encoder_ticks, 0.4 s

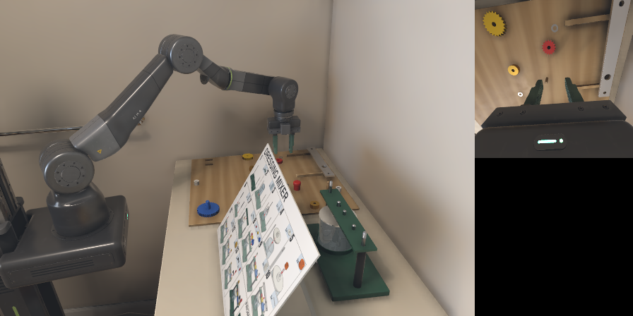R joints -21 63 44 0 73 -60, 732 184 92, 0 0 -100, 99 -17 0, 44. Torso joints 531. Base. Camera 332 -893 632, 19 88 -44, 97 -23 -5
1813,2768,2543,2049,2881,1368,44,531,0,0,2048

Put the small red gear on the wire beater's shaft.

1760,2834,2476,2051,2882,1421,44,531,0,0,2048
